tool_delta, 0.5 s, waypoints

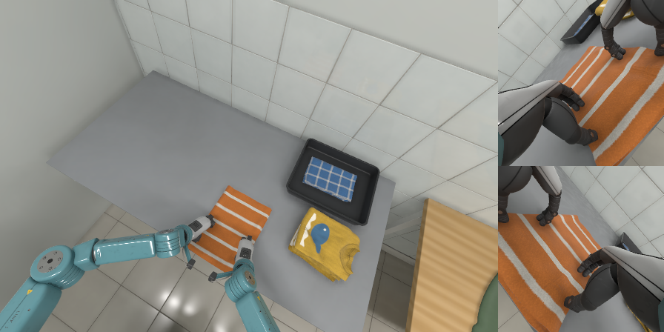R 42 895 114, 0 100 0, 25 -1 97, 55, tips 15 12 125, 21 82 125, 5 82 126. L -108 896 190, 0 100 1, -62 1 -78, 54, tips 15 -13 125, 21 -82 125, 4 -82 126. Base. Camera 1692, 6 88 47, 100 -7 0

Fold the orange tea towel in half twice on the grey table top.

R505477504501500500501t500499500i500500500m499498500 L505523504500500500502t501503499i500500500m501501499 B500500500
